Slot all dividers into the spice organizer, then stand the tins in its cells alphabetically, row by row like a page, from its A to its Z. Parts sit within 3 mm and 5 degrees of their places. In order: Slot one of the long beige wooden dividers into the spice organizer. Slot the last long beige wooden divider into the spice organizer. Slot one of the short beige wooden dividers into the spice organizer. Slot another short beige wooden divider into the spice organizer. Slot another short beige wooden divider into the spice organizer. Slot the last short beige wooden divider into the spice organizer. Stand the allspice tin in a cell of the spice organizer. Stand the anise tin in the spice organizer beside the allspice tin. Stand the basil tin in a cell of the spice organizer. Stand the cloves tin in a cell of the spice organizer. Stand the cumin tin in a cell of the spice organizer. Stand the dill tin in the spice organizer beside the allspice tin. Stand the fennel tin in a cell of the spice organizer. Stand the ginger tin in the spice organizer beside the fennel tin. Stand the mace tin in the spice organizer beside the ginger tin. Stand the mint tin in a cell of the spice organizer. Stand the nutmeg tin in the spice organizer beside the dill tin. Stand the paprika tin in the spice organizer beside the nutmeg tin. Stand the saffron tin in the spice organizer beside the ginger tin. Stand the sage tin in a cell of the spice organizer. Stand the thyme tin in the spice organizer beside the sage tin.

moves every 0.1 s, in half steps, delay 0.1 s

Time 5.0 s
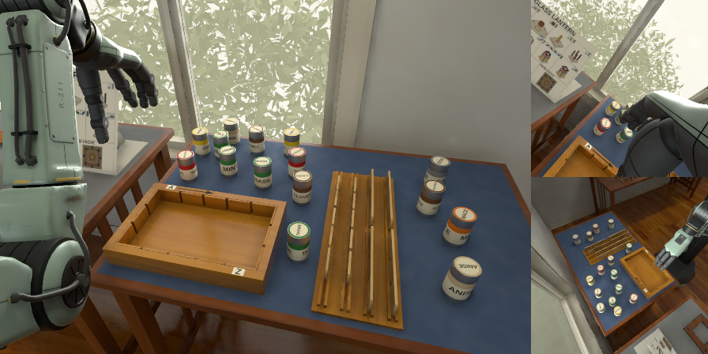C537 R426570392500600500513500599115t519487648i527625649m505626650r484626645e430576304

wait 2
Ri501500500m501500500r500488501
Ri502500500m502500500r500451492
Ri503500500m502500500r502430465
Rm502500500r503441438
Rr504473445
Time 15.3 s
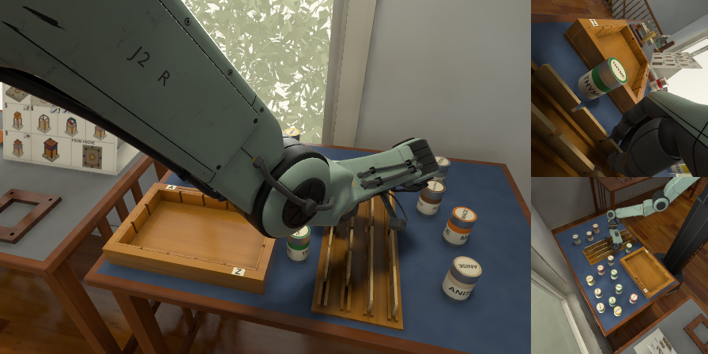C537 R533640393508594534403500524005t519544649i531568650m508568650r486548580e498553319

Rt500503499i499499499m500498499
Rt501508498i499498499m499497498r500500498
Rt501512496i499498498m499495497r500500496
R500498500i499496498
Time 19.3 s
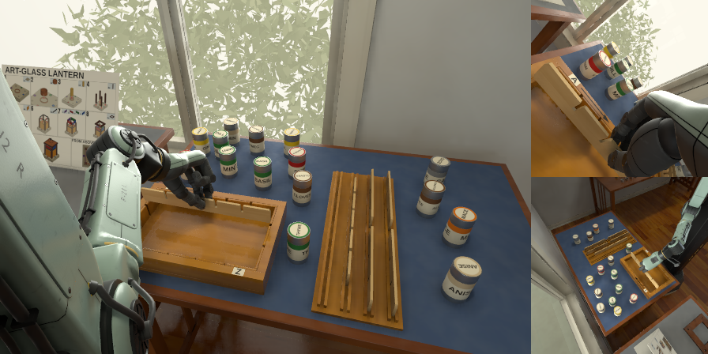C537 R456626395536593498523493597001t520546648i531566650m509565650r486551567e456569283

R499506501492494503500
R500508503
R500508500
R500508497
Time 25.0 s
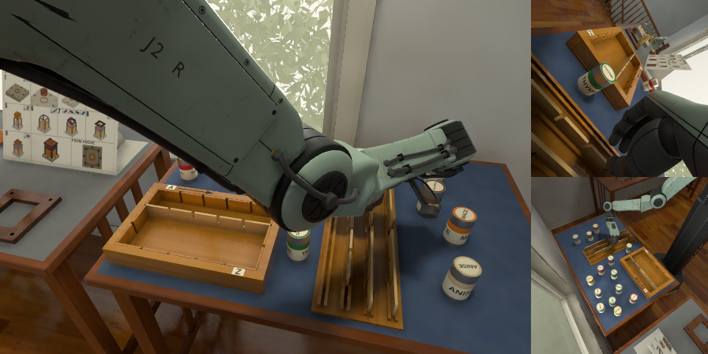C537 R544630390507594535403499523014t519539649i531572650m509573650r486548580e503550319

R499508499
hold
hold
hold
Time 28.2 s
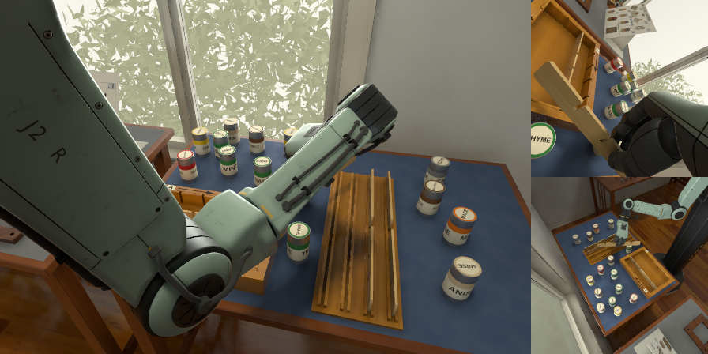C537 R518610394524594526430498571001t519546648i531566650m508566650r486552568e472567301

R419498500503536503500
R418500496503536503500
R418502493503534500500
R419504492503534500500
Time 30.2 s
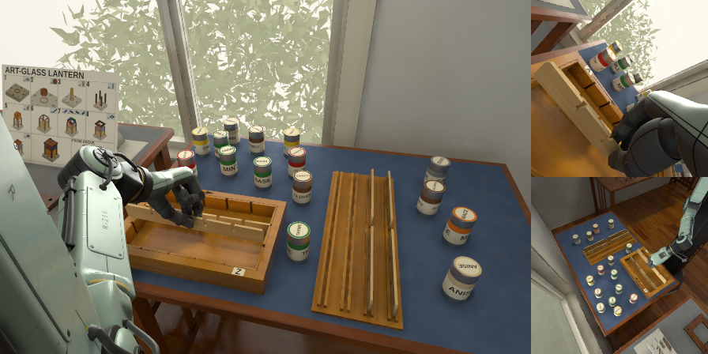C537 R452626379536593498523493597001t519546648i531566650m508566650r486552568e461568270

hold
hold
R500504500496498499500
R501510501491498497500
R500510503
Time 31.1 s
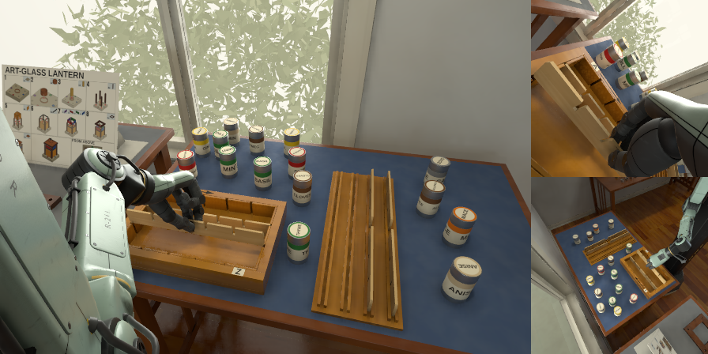C537 R452629379537593495522496597001t519546648i531566650m508566650r486552568e460568272

R500510500
R499506501
hold
hold
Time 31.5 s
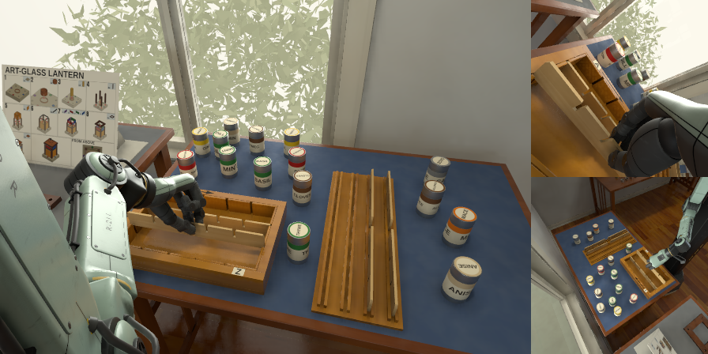C537 R452631379537593495522496597001t519546648i531566650m508566650r486552568e460568272

hold
R500512500
R500522500
R500530500
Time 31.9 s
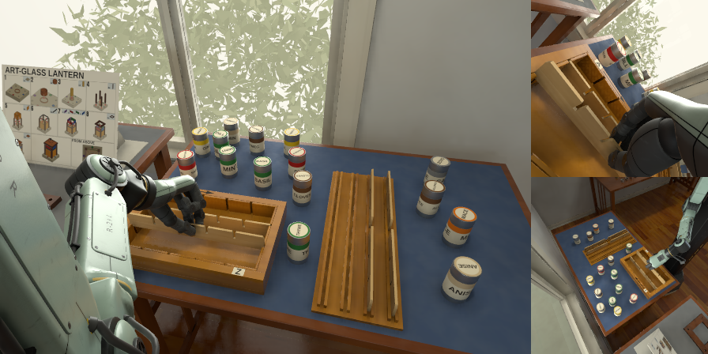C537 R452632379537593495522496597001t519546648i531566650m508566650r486552568e460568272

R500532500
R500524500
R500516500t501507498i499497499m500496498
R500510500t500502500i500499500m500499500
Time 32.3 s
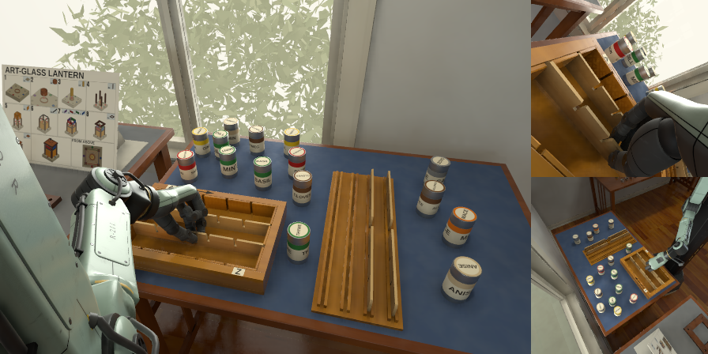C537 R452638379537593495522496597001t519546648i531566650m508566650r486552568e460569273

R500506500t500499500i500501500m500501500
hold
Rt500499500i500501500m500501500
Rt500499500i500501500m500501500
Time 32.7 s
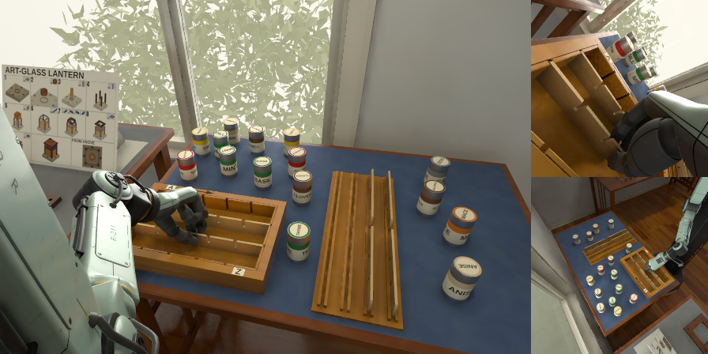C537 R452639379537593495522496597004t519544649i531567650m508567650r486552568e460569273

Rt500497500i500503500m500503500
Rt500496500i500504500m500504500
Ri500504500m500505500r500498503
Rm500503500r500497507
R500492500t501499500r500497508
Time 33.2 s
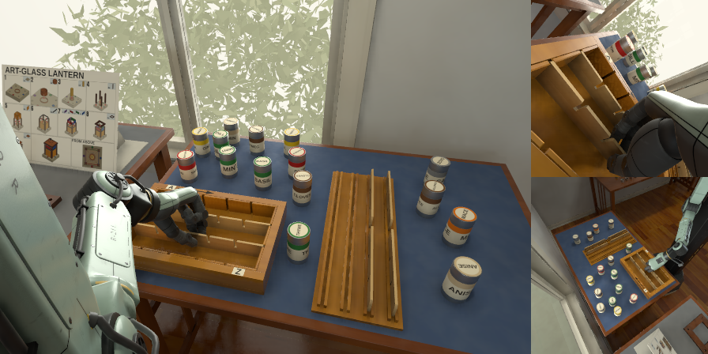C537 R452639379537593495522496597011t519541649i531571650m508571650r486552568e460569273

R500480500i500501500r500499507
R501462499r500500505
R503440500499504501500r500500503
R513422504500512503500
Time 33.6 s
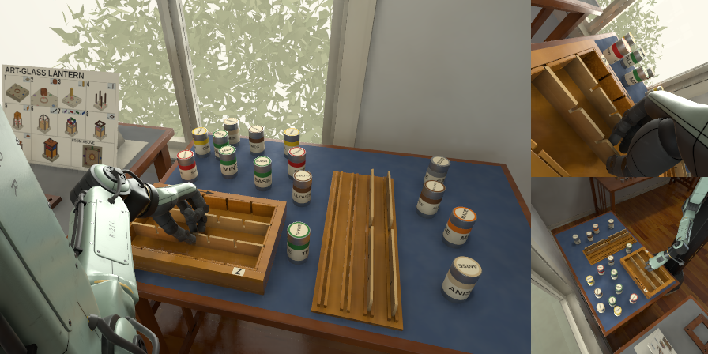C537 R452636379537593495522496597013t520540649i531572650m508573650r486549577e460568272

R526414508502520507500r500500501
R541420512503528511500
R556432517503530511500
R571450521503532511500
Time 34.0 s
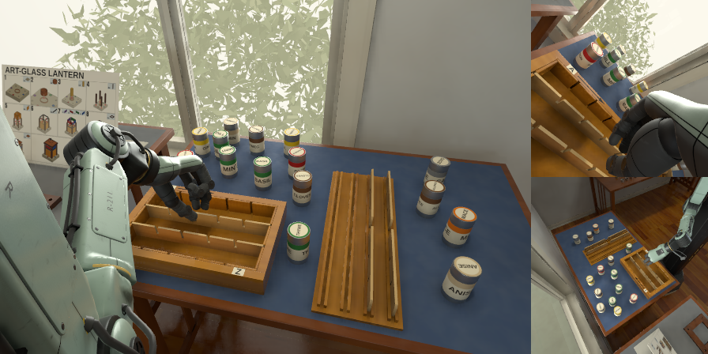C537 R458617381530595492536497593014t520540649i531573650m508573650r486549579e459569273

R584468525504534510500
R593482525507534510500
R597496526507534510500
R597506526509534508500
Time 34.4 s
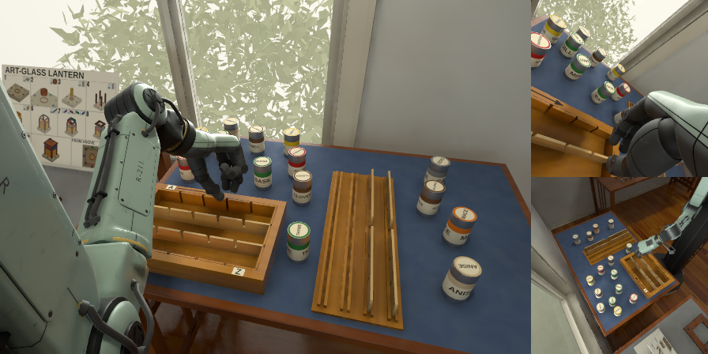C537 R472610385520597489555498583014t520540649i531573650m508573650r486549580e456569280

R597512526509534508500
R597516526510536507500
R597516526510536507500
R595516525513534507500
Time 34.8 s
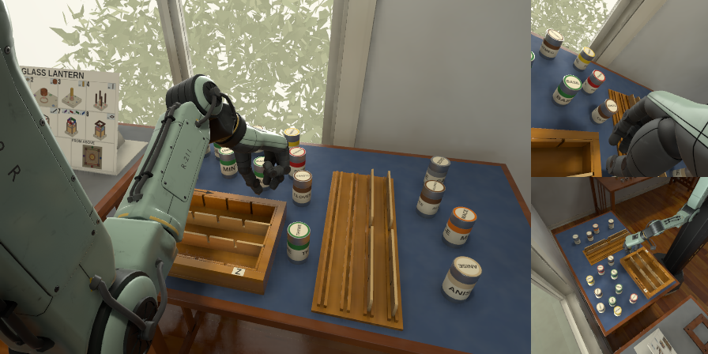C537 R496612391508599492577499563014t520540649i531573650m508573650r486549580e456569289

R595514525513534507500
R595514525513534504500
R595514525513536504500
R594516523513536504500
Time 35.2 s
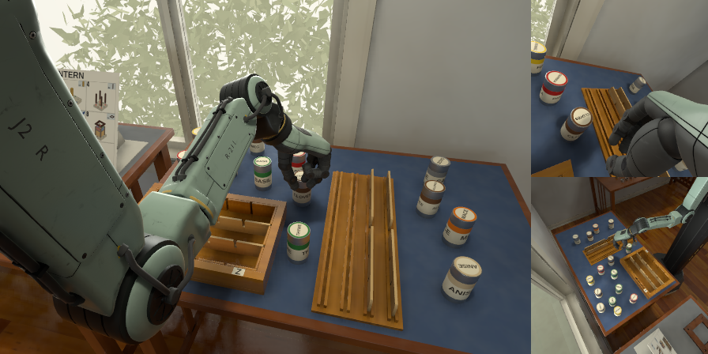C537 R514614396501600498590500544014t520540649i531573650m508573650r486549580e461568300

R594516523513534501500
R594516523514534500500
R593518525514536500500
R593518525514536500500
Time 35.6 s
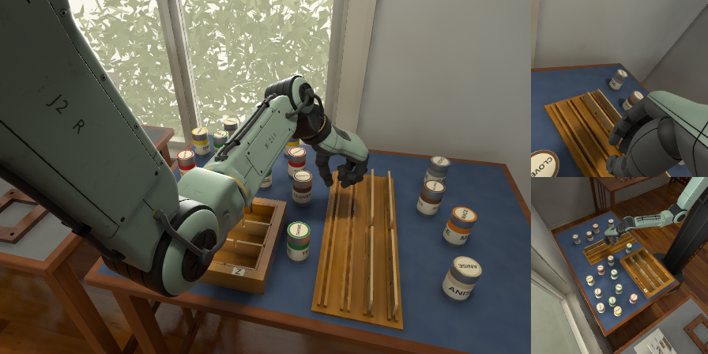C537 R534618401499600508598500519014t520540649i531573650m508573650r486549580e469565311

R593520525514534500500
R590522522513532498500
R585524523513530498500
R577526521511524497500
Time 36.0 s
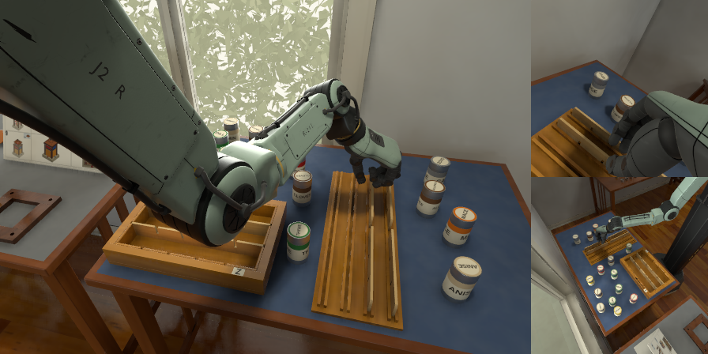C537 R557622408502598519599500490014t520540649i531573650m508573650r486549580e480558323

R564528517507516496500
R543530513503508497500
R520528508501504499500
R506524503
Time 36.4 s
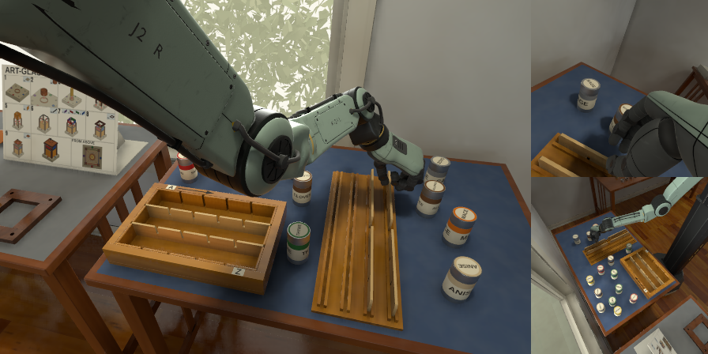C537 R572628411505597524597500477014t520540649i531573650m508573650r486549580e490550333

hold
R497504500
hold
hold
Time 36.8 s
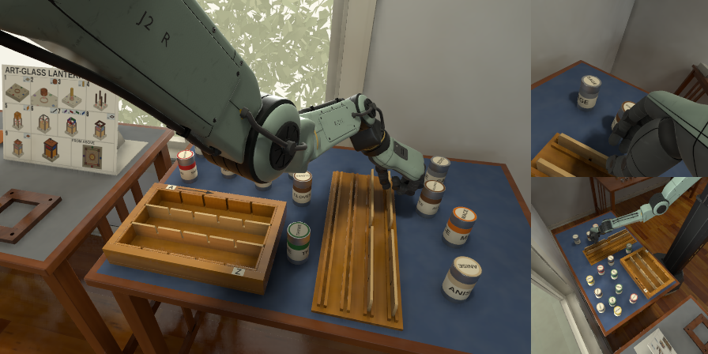C537 R573631412506597524597500476014t520540649i531573650m508573650r486549580e492548335

R499512501
R497524503
R499530501
R501530501t500502500i500499500m500498500
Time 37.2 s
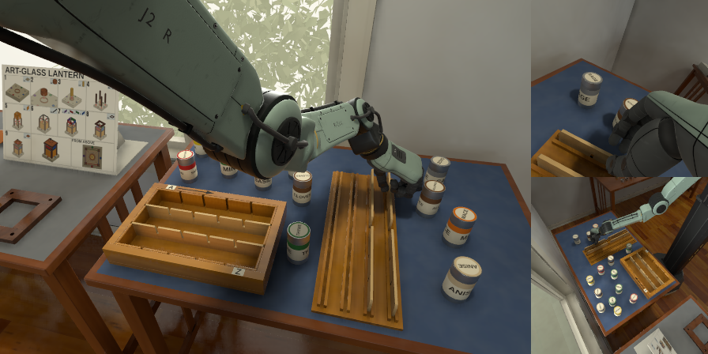C537 R572634412506597524597500476014t520540649i531573650m508573650r486549580e492546337

R500524500t500505500i500496500m500494500
R500514500
R499508499t500505500i500495500m500494500
Rt500504500i500495500m500494500
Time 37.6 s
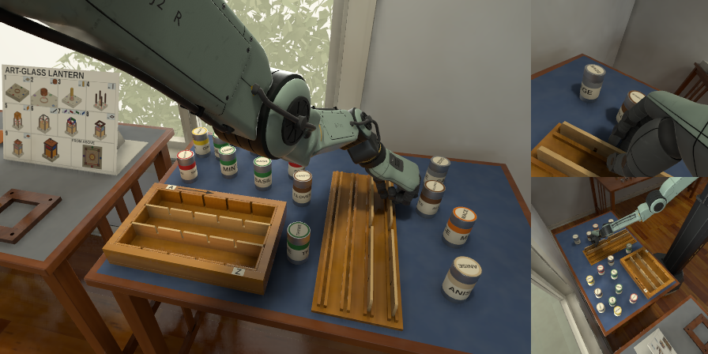C537 R572639412506597524597500476008t520543649i531570650m508569650r486549580e495542341

Rt500499500i500495500m500499499
Ri499495500m500500499
Rt500505498i499499499m500496498
Rt500511497i499499499m500494498r500500498
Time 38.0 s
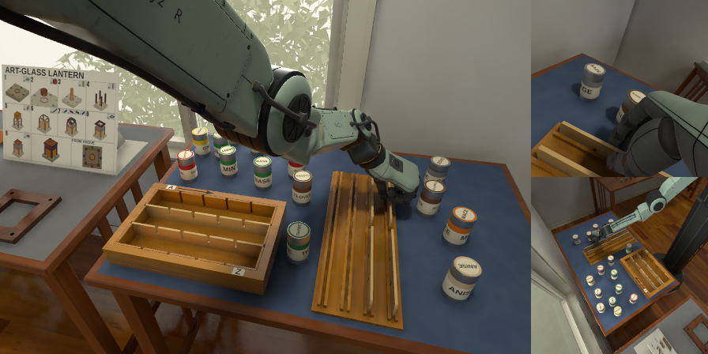C537 R572640412506597524597500476003t520543649i531565650m508566650r486549580e495542341

R500498500t501514496i499498498m499493498r500500496
R500488500i499496499
R500476500t501511497i499496498m499493497r500500497
R496462499r500500497
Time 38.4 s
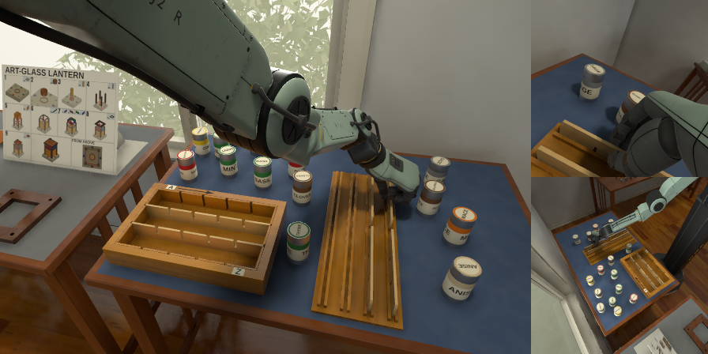C537 R572639412506597524597500476001t520546648i531566650m508565651r486549576e495543340

R489454497r500500497
R480452495r500501497
R467454491r500501497
R457456490
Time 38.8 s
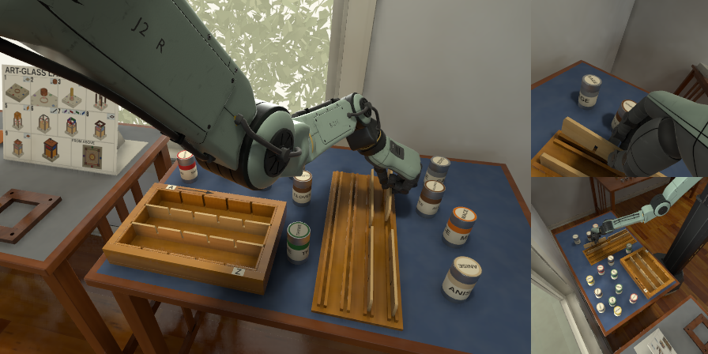C537 R570629412506597524597500476000t520546649i531566650m508565650r486549573e489550333

R442460486499498499500r500501497
R425464481
R409470477499500499500
R403474477r500501498
